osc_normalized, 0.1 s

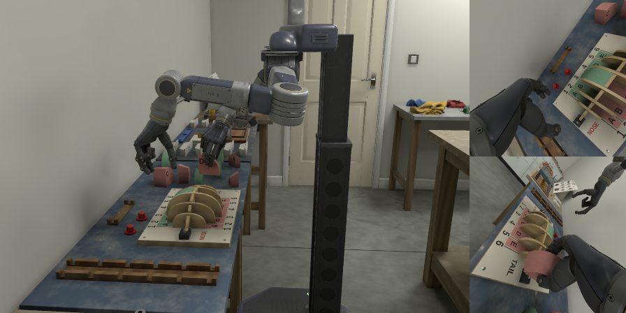R 321 119 117, 28 8 -96, 18 98 13, 42, tips 15 16 124, 23 72 125, 6 72 125, -10 43 56, -22 42 51. L 415 459 202, -25 9 -96, -91 33 26, 68, tips 15 -5 124, 24 -88 126, 6 -88 126, -10 -41 66, -21 -39 59. Base. Camera 111 1568 553, 8 -96 -27, -100 -9 -1

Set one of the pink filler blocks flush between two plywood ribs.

[-0.074, 0.144, 0.005, -0.001, 0.004, 0.064, 0.44, 0.000, 0.000, 0.000, 0.000, 0.000, 0.000, 0.000, 0.000, 0.000, 0.000, 0.000, 0.000, 0.000, 0.000, 0.000, 0.000, 0.000, 0.000, 0.000, 0.000, 0.000, -0.41, 0.000, 0.000, 0.000, 0.000, 0.000, 0.000, 0.000, 0.000, 0.000, 0.000, 0.000, 0.000, 0.000, 0.000, 0.000, 0.000, 0.000, 0.000]
